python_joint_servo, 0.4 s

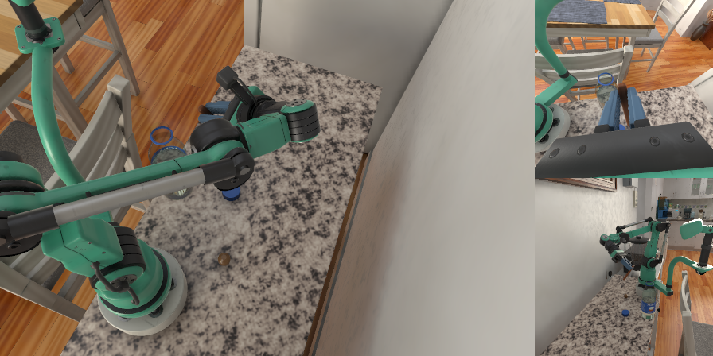R joints -2 -10 100 51 111 55, 192 137 1080, -39 72 -58, 74 62 26, 11. Camera 96 -217 1534, 25 43 -87, 91 -41 6
arm.servo_j([-0.032, -0.179, 1.754, 0.898, 1.943, 0.959])
arm.gripper.move(0.011)

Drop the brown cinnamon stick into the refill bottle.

arm.servo_j([-0.087, -0.277, 1.814, 1.163, 1.948, 1.260])
arm.gripper.move(0.001)
